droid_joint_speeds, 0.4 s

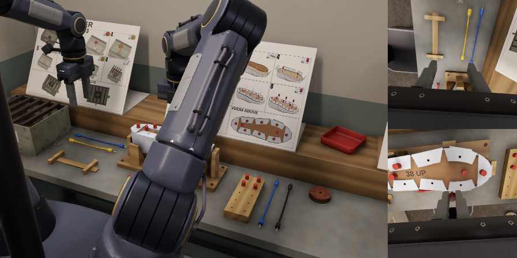R joints -12 44 20 84 -34 69 44, 498 -35 182, 0 0 -100, 1 -100 0, 11. L joints 1 25 -5 91 -20 64 -85, 485 289 200, 0 0 -100, 100 1 0, 54. Torso joints 524. Base. Camera -352 -447 689, 80 35 -49, 40 -91 1

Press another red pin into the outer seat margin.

[-0.41, 0.43, -0.03, -0.53, 0.02, 0.16, 0.22, 1.00, 0.00, 0.00, 0.00, 0.00, 0.00, 0.00, 0.00, 0.51, 0.000, 0.000, 0.000, 0.000]
